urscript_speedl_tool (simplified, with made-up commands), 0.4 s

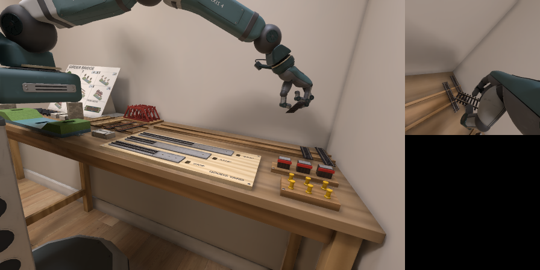R 309 61 602, 10 99 -2, 99 -10 7, 14, tips 17 26 107, 17 66 108, 6 44 65. Base. Camera 226, 2 27 96, 100 -8 0

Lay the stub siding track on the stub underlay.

speedl(in_tool([0.000, 0.000, 0.000, 0.00, 0.00, 0.00]), a=5)
rq_move(255)
set_thumb([0.000, 0.000, 0.000])
set_index([0.000, 0.000, 0.000])
set_middle([0.000, 0.000, 0.000])
set_base([-0.080, -0.001, 0.092])
